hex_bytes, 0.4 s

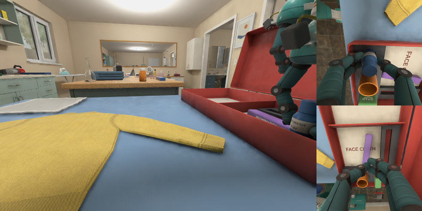R 318 -12 326, 1 100 -1, 98 0 18, 0, tips 0 -6 145, 12 4 146, -12 3 146. L 233 75 182, 0 100 0, -14 0 99, 26, tips 0 24 145, 12 -20 146, -12 -19 146. Base. Head -8 15. Camera 146, 0 26 97, 100 0 0

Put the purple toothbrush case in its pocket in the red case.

800800800800800800FFF800800800800800800800800800801804821800800800E9280081380B8007EA80F800800800800800800800800
